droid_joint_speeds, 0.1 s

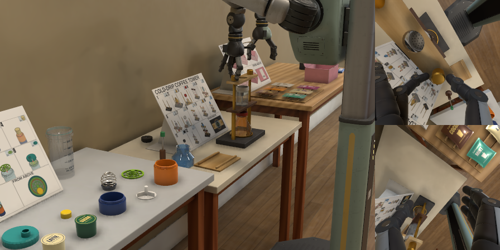R joints 134 65 -135 114 -79 14 -85, 450 -397 330, -1 0 -100, -79 -62 0, 100, tips 0 -59 145, 23 58 147, 0 58 147, -23 57 147. L joints 111 10 -106 114 -71 14 153, 412 -6 308, 1 2 -100, -76 65 1, 33, tips 0 26 144, 23 -103 129, 0 -24 146, -23 -99 132. Torso joints 792. Base. Camera -485 1948 732, 48 -83 -29, -87 -50 -1

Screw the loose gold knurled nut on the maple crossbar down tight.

[0.00, 0.01, 0.00, 0.01, 0.00, 0.00, 0.00, 0.20, 0.000, 0.000, 0.000, 0.000, 0.000, 0.000, 0.000, 0.000, 0.000, 0.000, 0.000, 0.000, 0.00, 0.03, 0.00, 0.05, 0.03, -0.03, -0.04, 0.74, 0.000, 0.000, 0.000, 0.000, 0.000, 0.000, 0.000, 0.000, 0.000, 0.000, 0.000, 0.000, 0.000, 0.000, 0.000, 0.00]
